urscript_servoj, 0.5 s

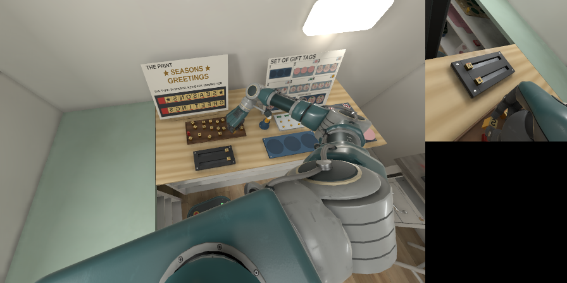R joints 34 57 -54 83 102 -75 -95, 431 -264 870, -1 -1 -100, -26 96 -1, 4, tips 15 32 124, 16 59 125, 7 44 67, -10 40 59, -21 40 54. Torso joints 821. Base. Head -20 64. Camera 111 -27 1521, 41 -15 -90, -34 -94 0
servoj([0.6005, 1.0019, -0.9411, 1.4526, 1.7808, -1.3023, -1.6624])
rq_move(245)
set_thumb([0.015, 0.032, 0.124])
set_index([0.016, 0.059, 0.125])
set_middle([0.007, 0.044, 0.067])
set_ring([-0.010, 0.040, 0.059])
set_little([-0.021, 0.040, 0.054])
set_torso([0.821])
set_base([0.000, 0.000, 0.0000])
set_head([-0.3497, 1.1176])

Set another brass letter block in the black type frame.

servoj([0.3536, 1.2135, -0.9400, 1.8650, 1.4668, -0.6229, -0.6804])
rq_move(255)
set_thumb([0.016, 0.043, 0.121])
set_index([0.018, 0.048, 0.122])
set_middle([0.007, 0.045, 0.063])
set_ring([-0.010, 0.042, 0.057])
set_little([-0.021, 0.041, 0.052])
set_base([0.000, 0.000, 0.0001])
